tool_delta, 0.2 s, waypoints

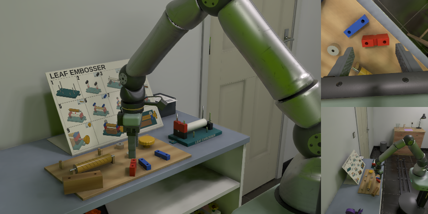R -79 488 1060, 0 100 0, -3 0 -100, 72. Base. Camera 576, 0 32 95, 100 0 0

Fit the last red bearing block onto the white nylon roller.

R499502513500500500500 B500500500
